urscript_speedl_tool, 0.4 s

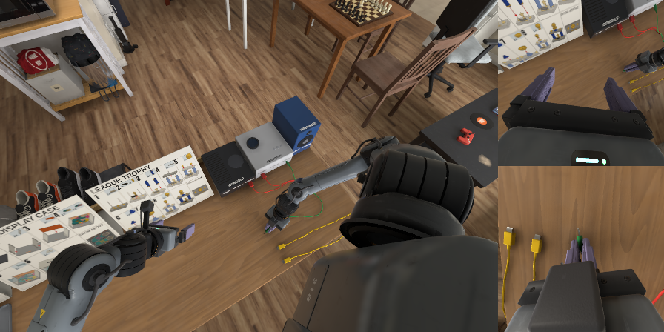R 93 954 152, -29 91 -30, -71 0 70, 9. L -230 643 106, 11 90 41, 99 -7 -12, 94. Base. Camera 980, 0 90 44, 100 0 0

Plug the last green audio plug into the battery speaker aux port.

speedl(in_tool([-0.043, -0.012, -0.122, -0.26, 0.01, 0.53]), a=5) # right
rq_move(254) # right
speedl(in_tool([0.000, 0.000, 0.000, 0.00, 0.00, 0.00]), a=5) # left
rq_move(0) # left
set_base([0.000, 0.000, 0.000])
